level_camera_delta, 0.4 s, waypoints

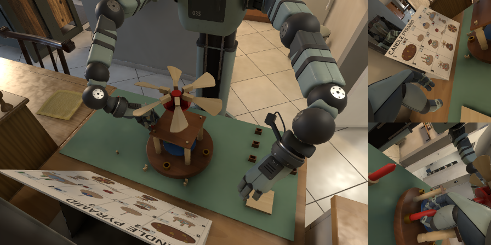R -120 560 476, 31 93 -18, 93 -26 27, 5, tips 12 31 104, 20 51 106, 5 47 105, -9 36 47. L 149 498 227, 0 100 0, 83 0 56, 29, tips 13 -18 105, 20 -60 105, 6 -60 105, -8 -34 55. Base. Camera 646, -2 75 66, 100 2 0

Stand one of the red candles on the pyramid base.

R500509500500500500495t503515495i498489496m500497499r500500500 L500500500500500500499t500500500i500500500m500500500r500500500 B500500500
